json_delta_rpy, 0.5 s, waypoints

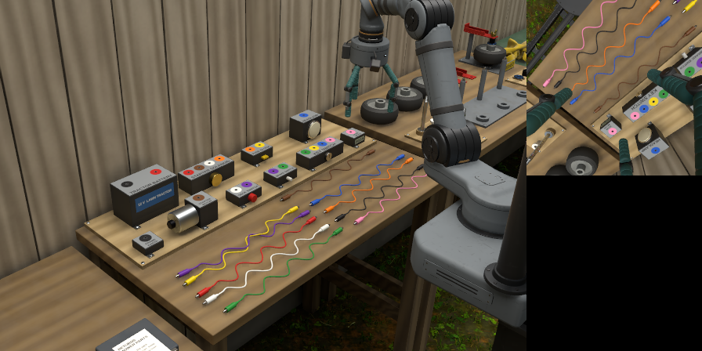R 560 -192 211, 0 0 -100, 0 100 0, 127. Base. Camera -401 1159 937, 61 -61 -50, -70 -71 1

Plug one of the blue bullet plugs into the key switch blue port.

{"arm": {"position": {"x": -10.9, "y": 32.2, "z": -27.1}, "rotation": {"roll": 4.2, "pitch": 11.1, "yaw": -19.3}, "grip": 0.52}}
